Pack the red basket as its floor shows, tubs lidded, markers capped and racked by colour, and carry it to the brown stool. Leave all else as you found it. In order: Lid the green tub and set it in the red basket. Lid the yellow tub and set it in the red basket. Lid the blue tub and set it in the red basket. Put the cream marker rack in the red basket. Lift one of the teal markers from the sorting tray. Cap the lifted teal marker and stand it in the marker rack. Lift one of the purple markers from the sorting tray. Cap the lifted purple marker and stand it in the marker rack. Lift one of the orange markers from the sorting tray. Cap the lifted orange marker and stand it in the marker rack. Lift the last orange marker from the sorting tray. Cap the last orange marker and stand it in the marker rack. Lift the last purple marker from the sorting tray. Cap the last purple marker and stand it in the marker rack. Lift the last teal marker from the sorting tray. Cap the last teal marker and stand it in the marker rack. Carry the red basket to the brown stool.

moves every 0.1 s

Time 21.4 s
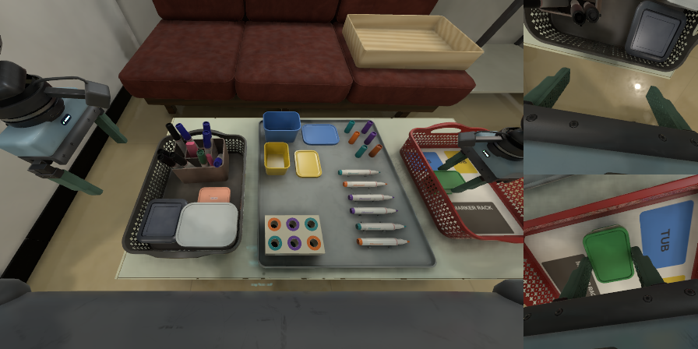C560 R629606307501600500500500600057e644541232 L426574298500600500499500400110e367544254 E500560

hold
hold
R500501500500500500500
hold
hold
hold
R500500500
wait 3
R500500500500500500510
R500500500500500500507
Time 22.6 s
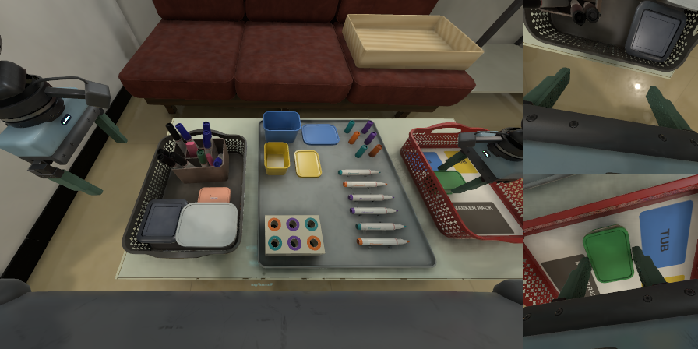C560 R629606307501600501500499600066e644540232 L426574298500600500499500400110e367544254 E500560

hold
hold
R499497500
R497484500
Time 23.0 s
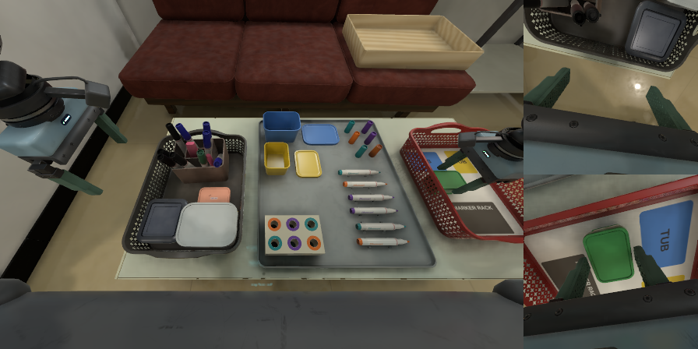C560 R629606307501600500500500600064e644540232 L426574298500600500499500400110e367544254 E500560

R490472502
R472470506499500500500
R455477510499500500540
R445490513500500500540
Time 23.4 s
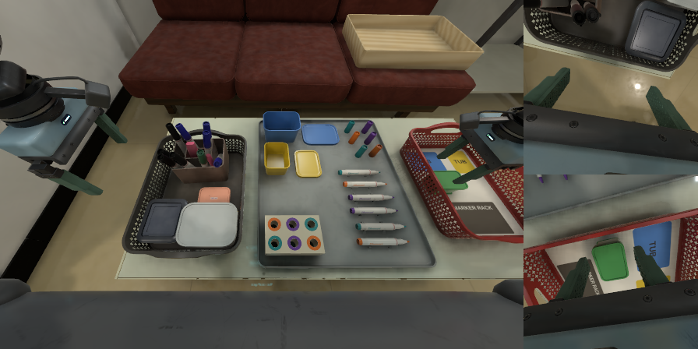C560 R618594309500600500500500600066e642540236 L426574298500600500499500400110e367544254 E500560

R440500513500500500540e486506534
R439505513500500500529
R439505513
R439506513
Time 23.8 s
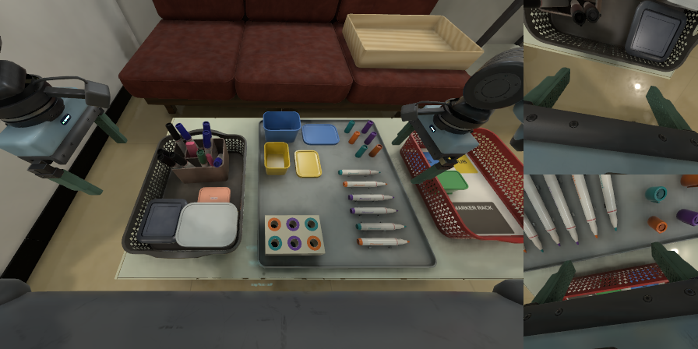C560 R591595315500600500501500600110e635544252 L426574298500600500499500400110e367544254 E500560

R439506513
R439506513e467507539
R439505513
R440504513
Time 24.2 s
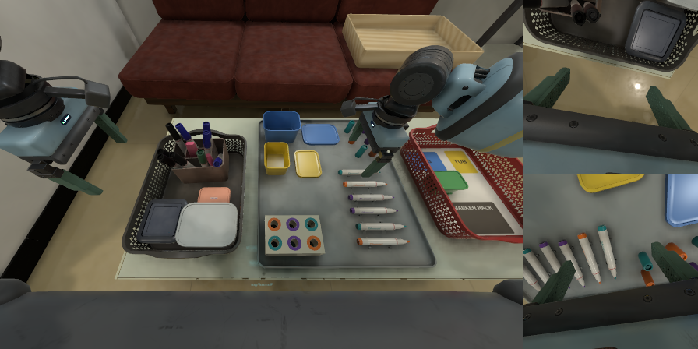C560 R564597321500600500501500600110e620548270 L426574298500600500499500400110e367544254 E500560

R443506512
R450508511
R459510509e468504519
R472513506
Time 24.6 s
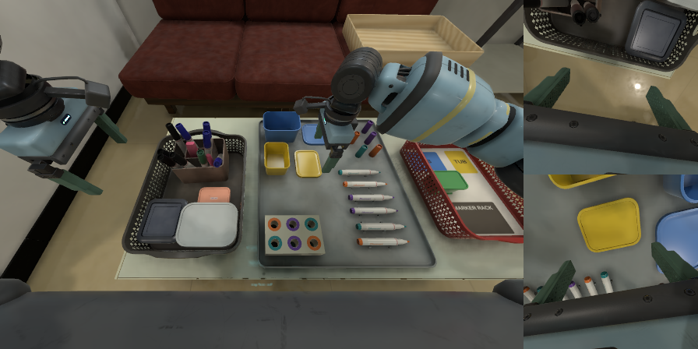C560 R541601326500600499501501600110e603551281 L426574298500600500499500400110e367544254 E500560

R484514503
R493510501
hold
hold
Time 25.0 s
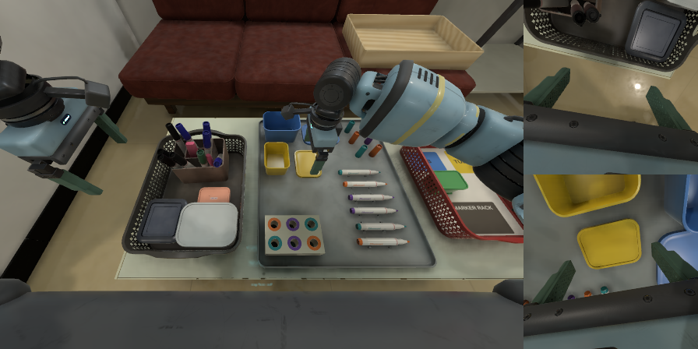C560 R537605327500600499501501600110e600553283 L426574298500600500499500400110e367544254 E500560

R500501500
R500512500
R500522499
R500524499
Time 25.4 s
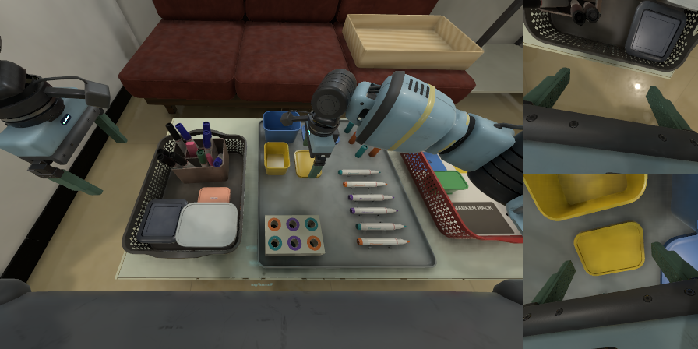C560 R537611327500600499501501600110e599555282 L426574298500600500499500400110e367544254 E500560

R500519500
R500512500
R500506500
hold
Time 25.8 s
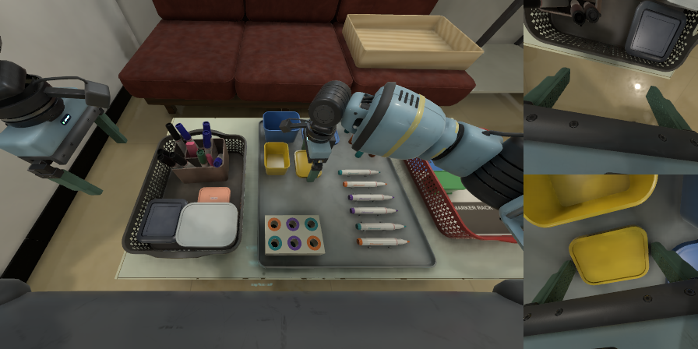C560 R537616327500600500501500600110e599558282 L426574298500600500499500400110e367544254 E500560

R500501500
hold
R500501500500500500478
hold
hold
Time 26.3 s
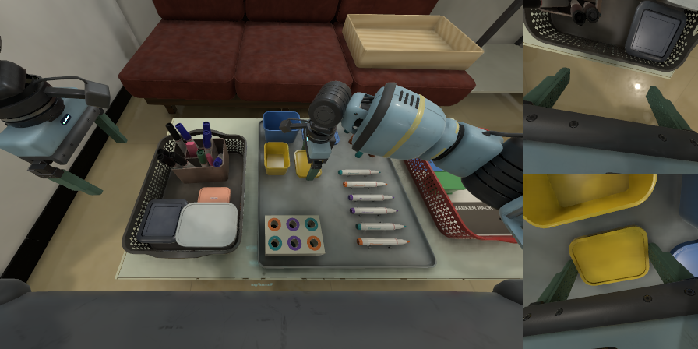C560 R537616327500600500501500600099e599558282 L426574298500600500499500400110e367544254 E500560

hold
R500493499
R500479499
R493465502
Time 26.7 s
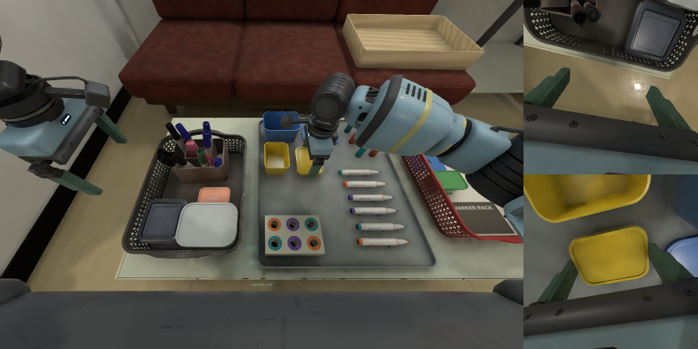C560 R537610327500600500501500600099e599556282 L426574298500600500499500400110e367544254 E500560

R481458503e486479512
R468465504e473482516
R456482505e461490517
R452497505
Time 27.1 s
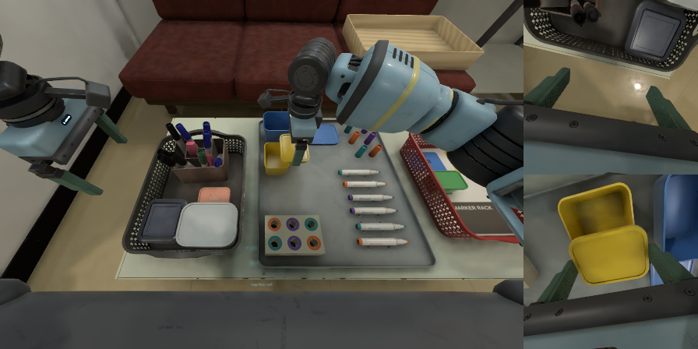C560 R521598329500600499500501600099e589550288 L426574298500600500499500400110e367544254 E500560

R456503505
R466505504
R475507502
R484506501
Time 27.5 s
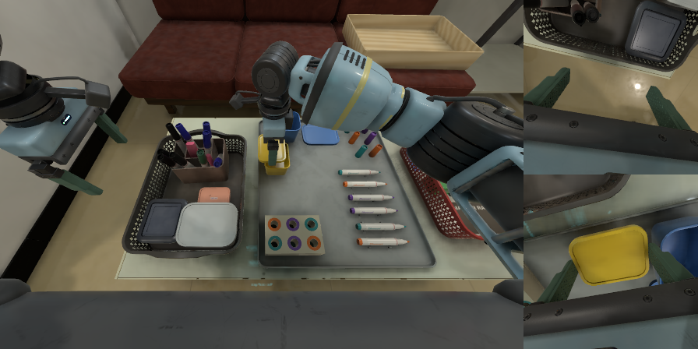C560 R507600330500600499501501600099e574551291 L426574298500600500499500400110e367544254 E500560

R493503501
hold
hold
R508500497497500496500
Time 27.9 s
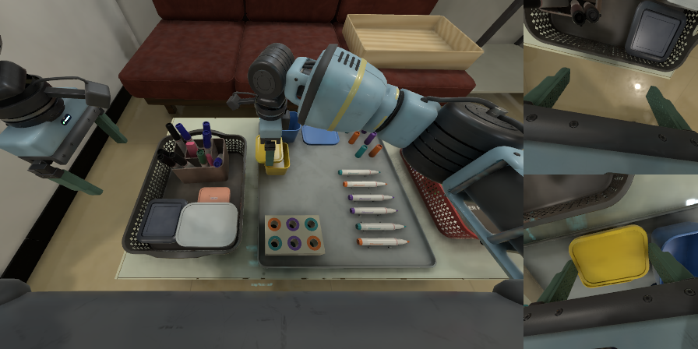C560 R506601330501600499501501600099e572551291 L426574298500600500499500400110e367544254 E500560

R514501494493500493500
R511501495492500492500
R505501497492501492500
R503501497
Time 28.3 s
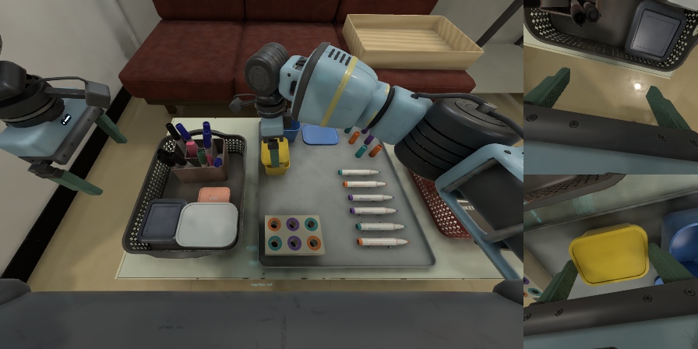C560 R510601328512599487502513599099e568550292 L426574298500600500499500400110e367544254 E500560

R504502497499500498500
R505502497
R504501496501500501500
R502502497504500504500
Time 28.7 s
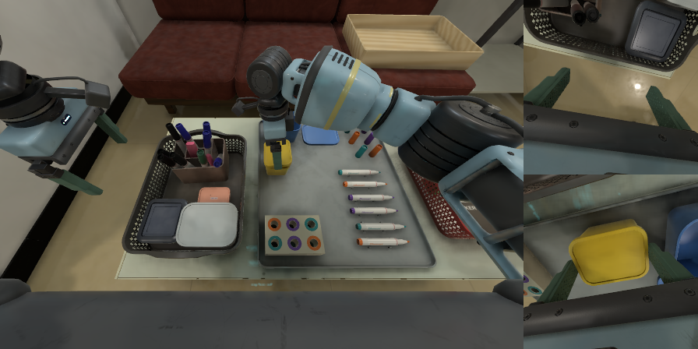C560 R512602327512599488502512599099e570550292 L426574298500600500499500400110e367544254 E500560

R501504498506500507500
R501506499507500508500e522504496
R500506500507500507500
R499507500504500504500
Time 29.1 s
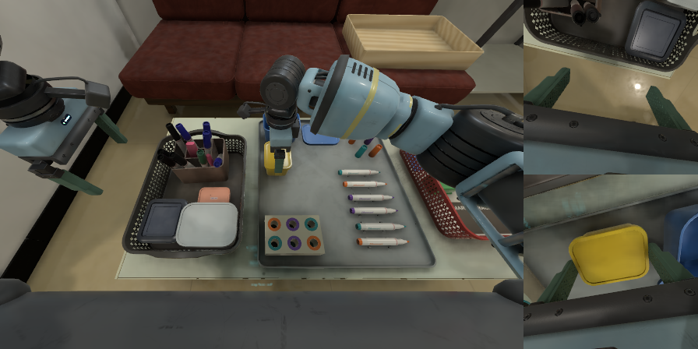C560 R512604327501600500501500600099e579552290 L426574298500600500499500400110e367544254 E500560

R500510500
R500513500
R500517500
hold
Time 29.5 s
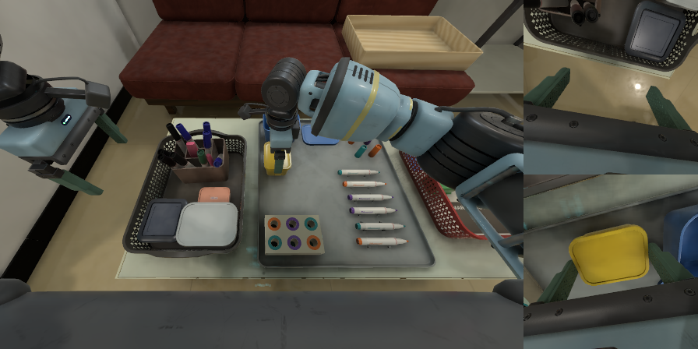C560 R512605327500600500501500600099e579553290 L426574298500600500499500400110e367544255 E500560

hold
R501502499
R504487500
R517472500
R531465501
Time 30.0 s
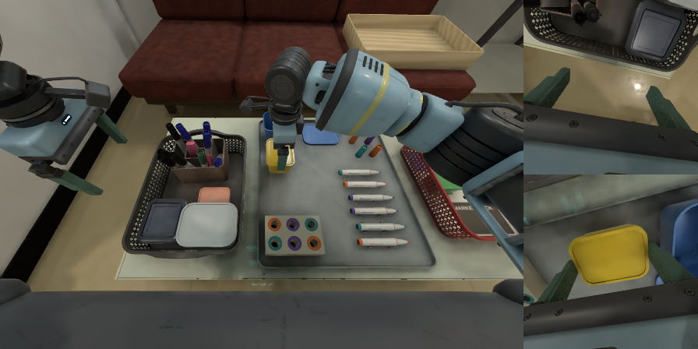C560 R515598326500600500501500600099e582551290 L426574298500600500499500400110e367544254 E500560

R546475501e539486491
R554486502e544490486
R558492501e546494481
R558493501e543495479
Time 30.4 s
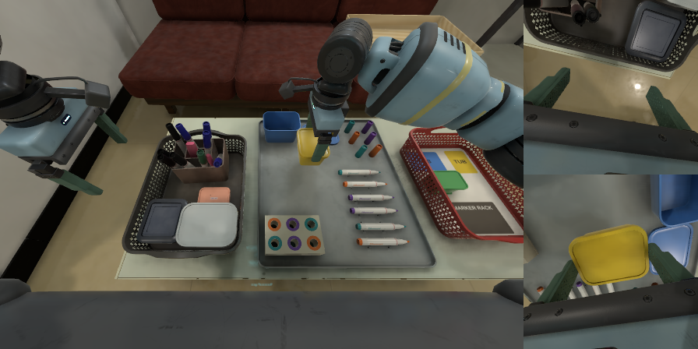C560 R538591327500600500501500600099e601546284 L426574298500600500499500400110e367544254 E500560

R558493502e539495478
R558493502e537494476
R558493501
R557493501
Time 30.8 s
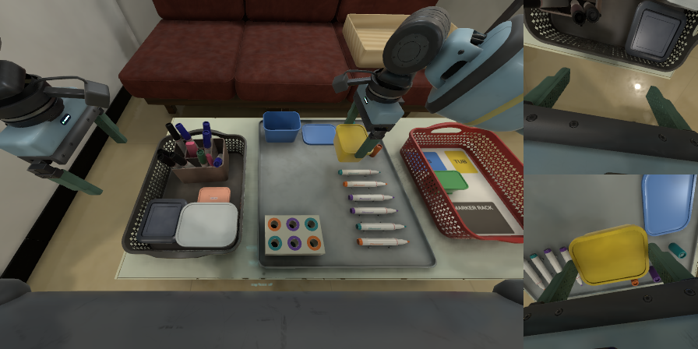C560 R564587327500600500501500600099e617544273 L426574298500600500499500400110e367544254 E500560

R558493502499500500500
R558494502
R558493501500500500500e522492476
R558493501e519491478
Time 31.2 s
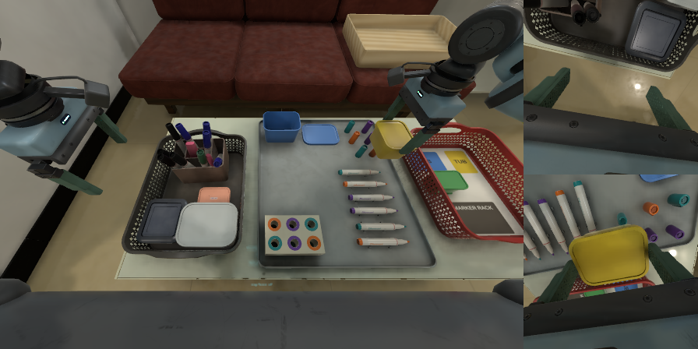C560 R590584328500600499501501600099e628541262 L426574298500600500499500400110e367544254 E500560

R558493502e516494479
R558493502e513494482
R558493501e510494486
R558493502e507495490
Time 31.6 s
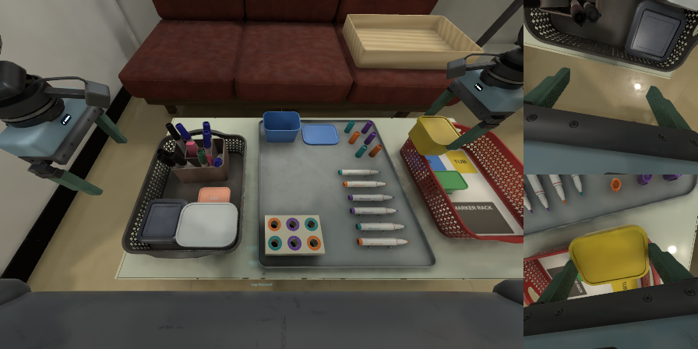C560 R615581328500600500501500600099e634538255 L426574298500600500499500400110e367544254 E500560

R558493502e505494492
R557493502
R556493501
R554494502
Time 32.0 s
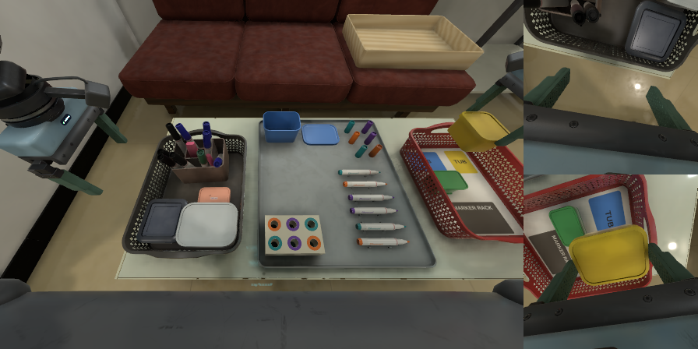C560 R641578328500600500501500600099e635536253 L426574298500600500499500400110e367544254 E500560

R548497502
R539501502
R528507502
R516510502500499500500
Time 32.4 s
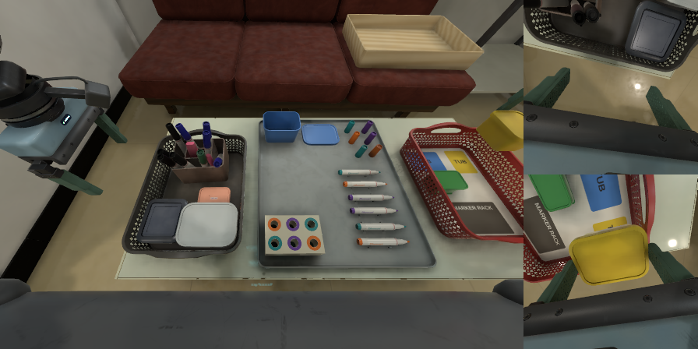C560 R659579329500600500501500600099e632535257 L426574298500600500499500400110e367544254 E500560

R507508501
hold
hold
hold
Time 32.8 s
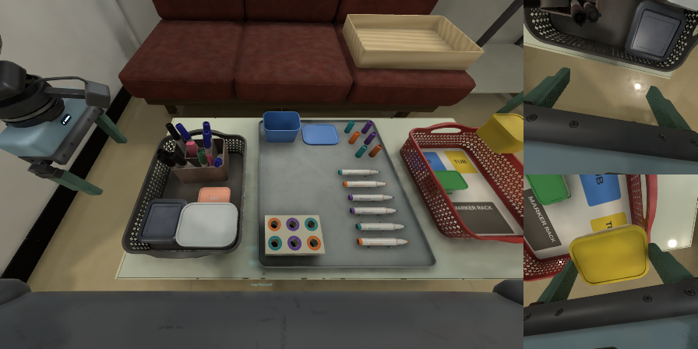C560 R661581329500600499500501600099e631536258 L426574298500600500499500400110e367544254 E500560

hold
hold
R498511498
R497523497500499500500
R498532497
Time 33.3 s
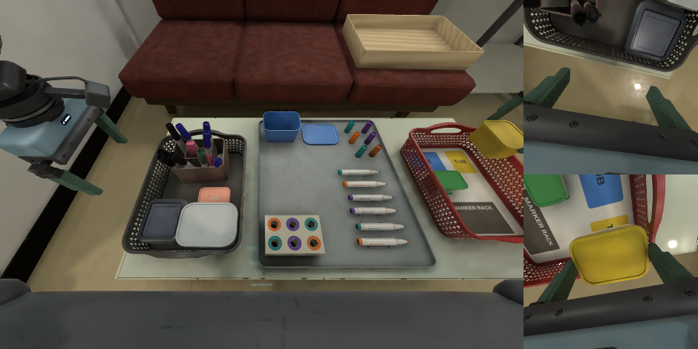C560 R660588328500600499499501600099e632538257 L426574298500600500499500400110e367544254 E500560

R499534498500499500500
R500532499e500510498
R500528500e499507500
R500523500
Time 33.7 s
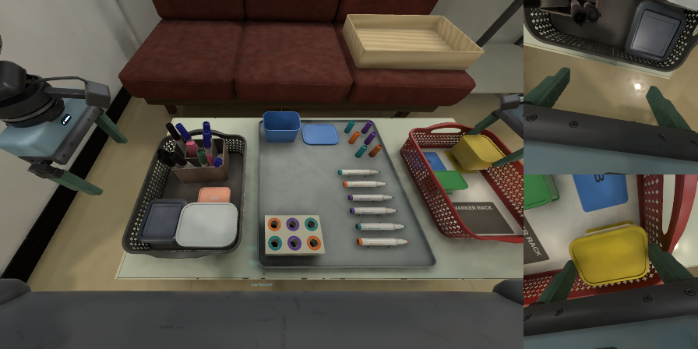C560 R660601328500600499499501600099e633543256 L426574298500600500499500400110e367544254 E500560

R500517500
R500509500
R500504500
hold
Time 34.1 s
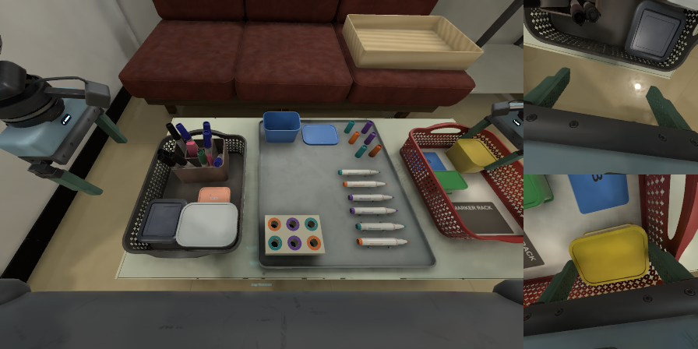C560 R660604328500600500499500600099e632545256 L426574298500600500499500400110e367544255 E500560

hold
R500501500500500500500
hold
hold
hold
R500500500
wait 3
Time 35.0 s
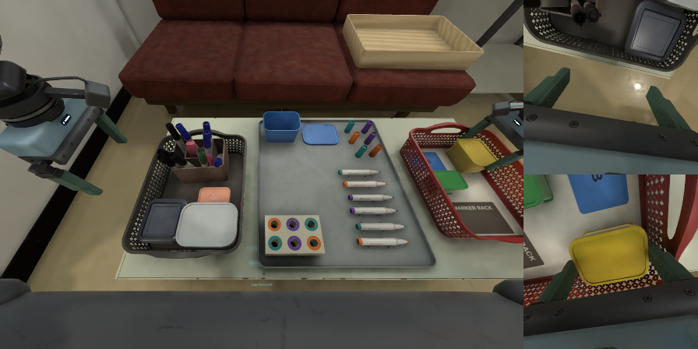C560 R660604328501600500499500600099e633544256 L426574298500600500499500400110e367544254 E500560

R500500500500500500510
R500500500500500500507
hold
hold
